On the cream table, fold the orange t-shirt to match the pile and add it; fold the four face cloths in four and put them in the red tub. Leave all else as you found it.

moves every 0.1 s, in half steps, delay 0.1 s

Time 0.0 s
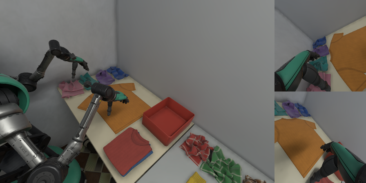C539 R480629377499600500548501588096t515488623i521606624m504606625r487607622l472604602e439623290 L416617437500600500451500413096t515512623i521394624m504394625r487393622l472396602e341627414

hold
B500497496
B500488485
B500476470
B500464456
B499456446
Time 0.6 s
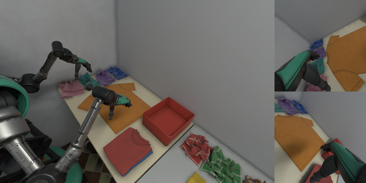C539 R489629363500600499555501584096t515488623i521606624m504606625r487607622l472604602e442623278 L429617427500600500445500417096t515512623i521394624m504394625r487393622l472396602e354627410

L506500495 B498450439
B498449437
B498451439
B499457447
B499466457
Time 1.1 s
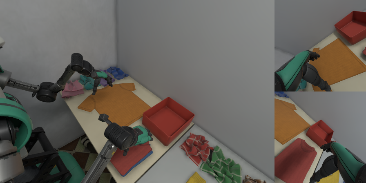C539 R511630317499600500571501571096t515488623i521606624m504606625r487607622l472604602e447623244 L466617392500600501429500430096t515512623i521394624m504394625r487393622l472396602e387627391

B500477471
hold
hold
hold
hold
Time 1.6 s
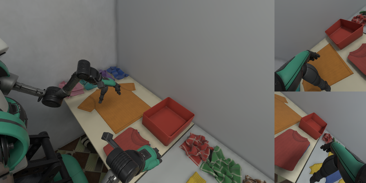C539 R514629306499600500574501567096t515488623i521606624m504606625r487607622l472604602e447623236 L472617383500600500425500434096t515512623i521394624m504394625r487393622l472396602e395627386

hold
hold
hold
hold
R496500506m500499500 L496500504t500499500i500501500r500501500
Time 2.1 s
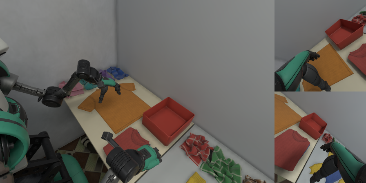C539 R514630305499600500574501567096t515488623i521606624m504606625r487607622l472604602e447623236 L473617383500600500425500434096t515512623i521394624m504394625r487393622l472396602e395627386

R494502510t500502501i500498501m500498500r500498500l500499501 L491504504t500498501i500502501m500502500r500503500l500502501
R488502521t500506502i500497501 L484508508t500493502i500503501e487518488
R482502531t500502501i500498501m500498500 L478512513t500496501i500504501m500503500r500502500e485526479
R476506541t500505501i500496501r500497500l500498501 L470514517t500496501i500503501m500501500r500503500l500502501e479530477
R473508549t500513502i500492502m500495500r500494500l500495503 L463518521t500491501i500505501m500502500r500506500l500504502e475532486
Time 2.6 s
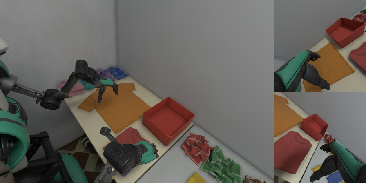C539 R511631311499600500574501567096t515491624i521602626m504604625r488604622l472603603e448623236 L468619385500600500425500434094t515506625i521399626m504396625r488397622l472398603e391631383

R469508558t500504500i500497500r500496500l500498501 L459522525t500497500i500504500m500505500r500504500l500501501e467534492
R465510564t500501500i500499499m500495500r500495500l500498501 L453526528t500497499m500508500r500505500l500502501e463536498
R462512568t500497499i500500498m500495500r500495500l500498501 L451528531t500499499i500502499m500505500r500505500l500505502
R461514573t500502500i500499498m500495500r500495500l500497502 L446530531t500497499i500503499m500505500r500505500l501507503
R458514577502500499500t500506499i500498498m500495500r500495500l501494503 L444530532t500495500i500504500m500505500r500505500e444528537
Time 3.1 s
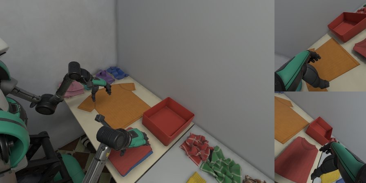C539 R502634327499600499574501567081t515498626i521592627m504596625r488595622l472598606e455618238 L457626392501600500425501433081t515500624i521405625m504404625r488405622l472404606e381640383

R458516577t500507499i500495499m500493500r500495500l501491503 L443532533t500494500i500507500m500507500r500505500l500507503e436524556
R458518577t500508499i500497499m500495500r500495500l500495502 L441534534t500494500r500505500l500507502e428518567
R459520579t500504500i500495500m500493500r500495500l500495501 L441536534t500495500i500507500m500507500r500505500l500508501e423514565
R460520576t500504500i500496500m500495500r500495500l500494501 L443538533t500495500i500505500r500505500l500505500e419508562
R461522573t500504500i500495500m500493500r500493500l500493500 L444538532t500495500i500505500m500507500r500507500l500504500e419508547
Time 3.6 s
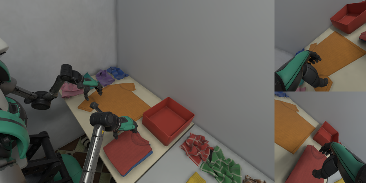C539 R492638346500600499575500567064t515507625i521586626m504587625r488588622l473587609e466617249 L442635401500600500425501433063t515492624i521414625m504414625r488413622l473415609e363645398

R462522568500502500500i500496500r500495500l500495500 L445538529498502501500t500495500i500505500m500505500l500504500
R465522564t500506500i500495500m500495500r500495500l500496500 L447538529t500495500i500505500m500505500r500505500l500505500
R469524558t500504500i500495500m500495500r500495500l500496500 L451540527t500496500i500505500m500505500r500505500l500504500
R471526550t500504500i500495500m500495500r500495500l500495500 L455540522t500496500i500505500m500505500r500505500l500503500
R478528540t500504500i500495500m500495500r500495500l500496500 L460540518t500496500i500505500m500505500r500505500l500502500
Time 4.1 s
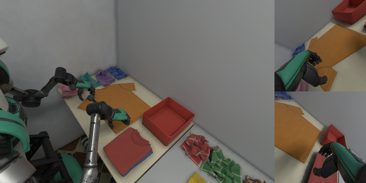C539 R484645362500600499575501566050t515514624i521579625m504579625r488579622l473579609e467627266 L430645408500600499425500434049t515485624i521422625m504422625r488422622l472421609e343648401

R483532533t500504500i500495500m500495500r500495500l500496500 L463542516t500496500i500504500m500504500r500504500l500502500
R486544529t500504500i500495500m500496500r500495500 L465548515t500499500i500501500m500501500
R487556527t500504500i500496500m500496500r500496500l500497500 L466556512t500491499i500505499m500502499r500502500l500502500
R487566524t500504500 L468560512t500499500i500502500m500502500
R490564521t500504500i500497500r500498500 L471558510t500497500i500502500m500501500
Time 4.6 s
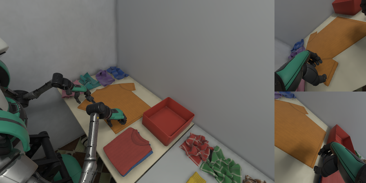C539 R480656369500600499575501566038t515520624i521572625m504572625r488573622l472574609e464633271 L421658411500600499425500434036t516478624i521428625m504426625r488426622l472424609e326648398

R494554514t501514497i500492498m500496499 L478546509t500492499i500505500m500503500
R496538511t500502500i500499500m500499500 L485532505t500501500i500499500m500501500
R498520505 L492516502502500499500i500498500
Lm500499500
hold
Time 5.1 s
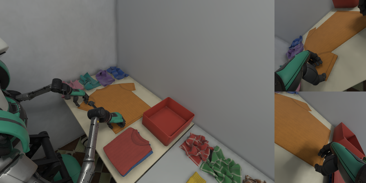C539 R479665372500600500575500566032t515524624i521570625m504571625r488572622l472574609e461635272 L417665412500600500425500434037t515479624i521427625m504428625r488426622l472424609e319647396

hold
hold
hold
L500500500
R501498497
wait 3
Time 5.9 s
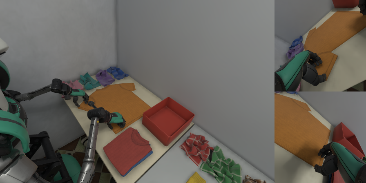C539 R479665371500600500575500566032t515523624i521570625m504571625r488572622l472574609e461635272 L418665412500600500425500434038t515480624i521427625m504427625r488426622l472424609e319647396

R501504502 L501502502
R501510502 L502510504
R503516501 L503514505
R503518501 L502516504501500502500
R504516503 L502514504
R501510502 L501510502
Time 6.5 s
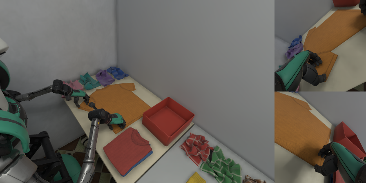C539 R480668372500600500575500566032t515523624i521570625m504571625r488572622l472574609e461636271 L418668413500600500425500434038t515480624i521427625m504427625r488426622l472424609e318647396

R500506500 L500508500
R499506498 L500506500
R500506500 L500506500
R500506500 L500506500
L499506498
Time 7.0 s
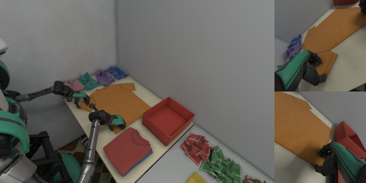C539 R480670372500600500575500566032t515523624i521570625m504571625r488572622l472574609e460636271 L418670414500600500425500434038t515480624i521427625m504427625r488426622l472424609e318647395

R499506498i501501500 L499506498t500499500
L500506500498500501500
L500506500r500502500l500502500
R498506501 Lt500495500i500502500m500501500r500505500l500505500
Rm499501501 Lt501491499i500504500m500502500
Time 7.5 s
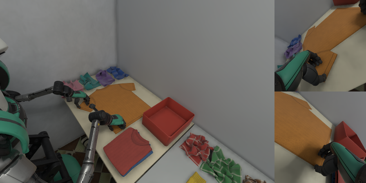C539 R480670372501600500575499566033t515523624i521571625m504571625r488572622l472574609e460636271 L418670414500600500425500434038t515480624i521427625m504427625r488427622l472425609e318647395

Lt501489498i500505499
Lt500493499m500502500r500503500l500503500
Ri500501501 Lt500498500i500503500m500502500r500503500l500503500
Lt499502501i500501500
Ri500502501 Lt500503501r500502500l500502500
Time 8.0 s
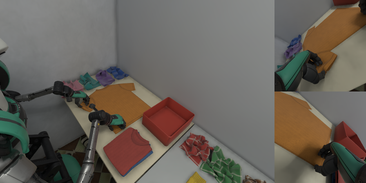C539 R480670372501600500575499566032t515523624i521570626m504571625r488572622l472574609e460636271 L418670414500600500425500434024t516470623i521431625m504430625r488434622l472431609e318647395

Ri500502500 Lr500502500l500502500
Lt500503501i500500501
Rt500503500i500499500m500498500r500497500l500497500 Lt500502501i500501501
R502508499t500508498i500495499r500493500l500492500 L500504500t500495499i500504500m500503500
R503506501t501518496i500490498m501495499l500493500 L501506502t501486496i500509498m500505499r500501500l500501500
R503506501t503529489i500483495m501492497r500495500l500495500 Lt502477492i500514496m500508498r500502500l500502500
R501506502t504532486i500481494m500490497r500497500l500497500 L501504502t502477491i500515496m500508498l500503500
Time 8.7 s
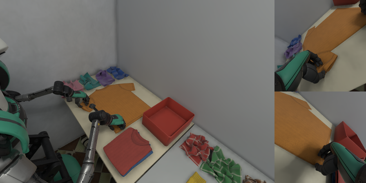C539 R480670372501600500575500566015t516535622i521564624m504567624r488565622l472567609e460636271 L418670414500600500425500434012t516463621i521437624m504434624r488436622l472434609e318647395

R502504504i499485495m500492498r500497500l500497500 L503504501t502483493i500511497m500507499r500503500
Ri499486495m500494499r500497500l500496500 L504502503i499510497m500505499r500503500l500503500
R504504503500498500500t502517492m500495499r500496500l500496500 L504504503i499511496m500504499r500504500l500504500
R504506503t502516492i500485495r500496500l500496500 L504506503t502487494i499512496m500504499r500504500
R505506502t502516493r500496500l500497500 L504506503l500503500
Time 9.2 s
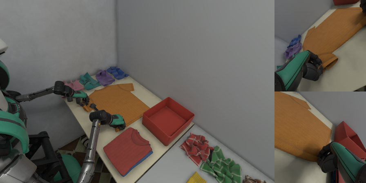C539 R481670373500600500575499566000t516547619i521559623m504558622r488560622l472562609e460636272 L419670414500600500425500434000t516454619i520441624m504442622r488441622l472439609e319647395

R504506503t503518491i499483494m500495499l500497500 L502504504t502483492i500514495m500504499
R504506504t503519490r500498500 L503506505t503480490i500516494m500505499r500501500l500502500
Rt503522488i498482493m501494498r500498500l501498500 L504506504t503478488i499518493m500506498r500501500
R504506503t504524487i499480492m501493498 L504506504t503476486i498520492m501507497r500502500l501502500
R504506503t504524486r500498500l500498500 L504506503t504475486r500502500
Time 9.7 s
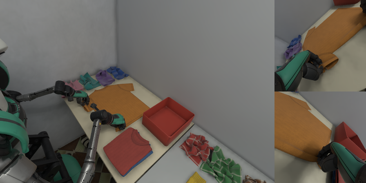C539 R481670374501600501575499567000t516547619i521559624m504556623r488556622l472558609e461636272 L420670415500600500425500434000t516453620i520441624m504444623r488443622l472442609e320647396

R504508504t504524486i497479491m500492497 L502506504i500521492m501507498
R502506504t504524486i493483493m500491496r500497500l500497500 L502506504r500502500l500501500
Lt505474485i504522491m500508497l500502500
Rt505525486m500490496 Lm500509496r500502500
R503506501i493484493r500498500l500499500 Lt504473484i504523490l500502500
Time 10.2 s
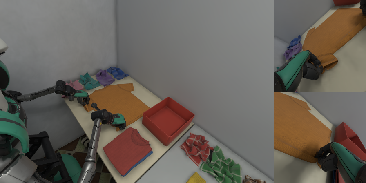C539 R482670374501600500575499567000t515549619i527552624m504557624r488553622l472554609e461636273 L420670415500600500425500434000t516453620i516441625m504445624r488446622l473444609e320648396

Rt505525485l500499500
Ri494482491m502488495l500498500 L500506500r500501500
Rt507525484i498479490m502488495r500499500 L500506500t503473484i500524490l500501500
hold
Lm501506498r500501500
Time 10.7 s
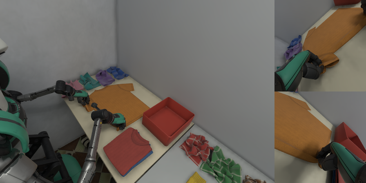C539 R482670374501600501575499567000t513550619i522553625m504557625r488551622l472552609e461636273 L420670416500600500425500434000t520451620i523440626m504449622r488448622l473446609e320648396

Rt507526484m501487494r500499500 Lt500473483i495525489r500502500l500501500
R501508497 Li494526489
Lm500503499l500502500
Rl500499500
Lt502473483i497527488r500501500
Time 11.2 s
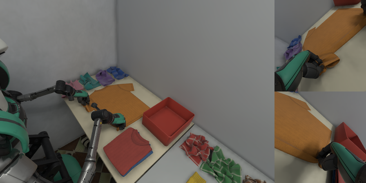C539 R482670374501600501575499567000t513550620i521554625m503557625r488550622l472551609e461636273 L420670415501600500425500434000t519450620i522439627m504453621r488450622l472448609e320648396

Li498528488m501503499
hold
hold
Lm500504498
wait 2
Lt501473483
hold
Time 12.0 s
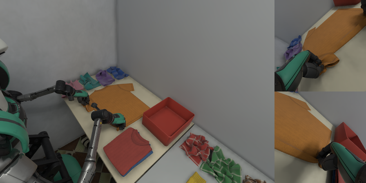C539 R482670374501600501575499567000t513550620i521554625m503557625r488550622l472551609e461636273 L420670415501600500425501434000t520449620i520439627m504453621r488451622l472448609e320648396

hold
hold
Li500529487
hold
hold
Ll500501500
L500508500
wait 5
R501506497 L501504502
L501500502
R502502499498502501500 L504492504
R502498499 L507482505
R504492498 L510472506
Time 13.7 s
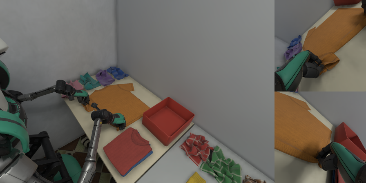C539 R482669374500600500575500566000t513550620i521554625m503557625r488550622l472551609e461636274 L421669416500600500425500434000t520449620i521439627m504454621r488451622l472449609e322648397

R504488498 L508468507
R503486501 L510466511
R503486501 L510466511
R503486501499502503500 L512468510
R503488501 L513472512
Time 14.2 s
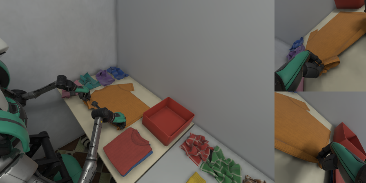C539 R483667374500600500575500566000t513550620i521554625m503557625r488550622l472551609e462635274 L423661418500600500425500434000t520449620i521439627m504454621r488451622l472449609e328648400

R503488501500500500500 L515476513
R504490503 L517478516
R506490504 L521478519
R508490507 L524478522
R511488508 L528478524
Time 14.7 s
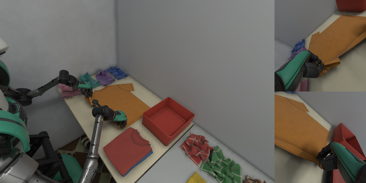C539 R484664375500600499575501566000t513550620i521554625m503557625r488550622l472551609e463635276 L428655422499600500425499434000t520449620i521439627m504454621r488451622l472449609e335647403

R511488508 L529478523
R511490508 L529478526
R511492508 L528480524
R511492508 L525484523
R508492507 L521486519
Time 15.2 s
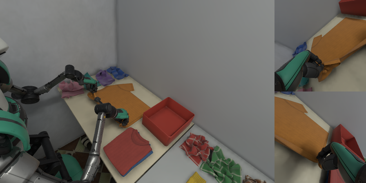C539 R487661377500600499575501566000t513550620i521554625m503557625r488550622l472551609e464634278 L435649428499600500425499434000t520449620i521439627m504454621r488451622l472449609e344644407

R506494504 L515490513
L509494509
R503498501
L501498502
hold
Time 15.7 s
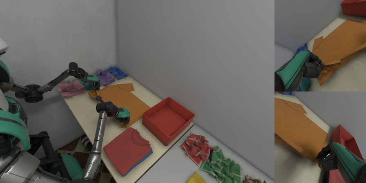C539 R488660378500600499575501566000t513550620i521554625m503557625r488550622l472551609e464634279 L438648431499600500425499434000t520449620i521439627m504454621r488451622l472449609e347643408

hold
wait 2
R500500500 L504500503
R503500501 L508502507
R506500504 L515504513
R508500507 L520506517
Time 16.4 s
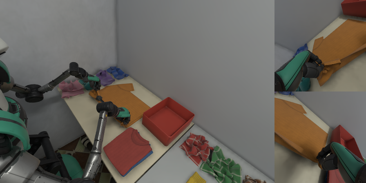C539 R489661378500600499575501566000t513550620i521554625m503557625r488550622l472551609e464634280 L439648432499600500425499434000t520449620i521439627m504454621r488451622l472449609e348643408

R510502511 L525506523
R510504511 L529506526
R512502510 L530508525
R512502510 L530510525
R512502510502500499500 L528512524
